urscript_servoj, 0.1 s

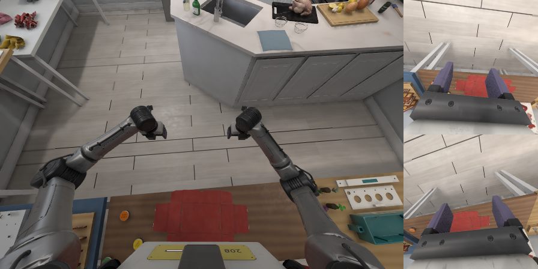R joints 27 25 -36 106 37 -111 41, 465 -182 282, 1 0 -100, 1 -100 0, 81. L joints 42 43 -58 108 57 -95 53, 461 224 292, 0 -1 -100, -1 -100 1, 67. Torso joints 600. Base. Head 0 69. Camera 216 0 924, 36 0 -93, 0 -100 0
servoj([0.4659, 0.4370, -0.6197, 1.8512, 0.6458, -1.9389, 0.7195]) # right
rq_move(36) # right
servoj([0.7264, 0.7532, -1.0115, 1.8887, 0.9938, -1.6562, 0.9265]) # left
rq_move(73) # left
set_torso([0.600])
set_base([0.000, 0.000, 0.0000])
set_head([0.0021, 1.1985])

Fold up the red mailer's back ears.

servoj([0.3952, 0.5812, -0.7495, 2.0051, 0.7214, -1.8330, 0.8757]) # right
rq_move(132) # right
servoj([0.6145, 0.8206, -1.0382, 2.0325, 0.9368, -1.6137, 1.0029]) # left
rq_move(169) # left
set_base([0.000, 0.000, -0.0002])
